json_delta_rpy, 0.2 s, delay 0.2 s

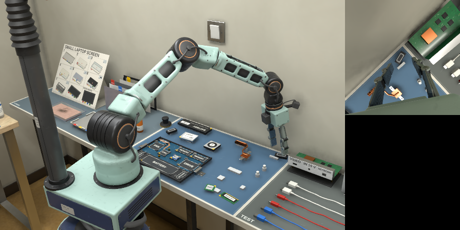R 620 -314 844, 14 -12 -98, -62 -78 0, 64. Base. Camera -665 -659 1655, 75 49 -45, 52 -85 -6

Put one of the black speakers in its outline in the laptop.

{"arm": {"position": {"x": 5.7, "y": -2.4, "z": -2.9}, "rotation": {"roll": -0.9, "pitch": -3.2, "yaw": 14.7}}}
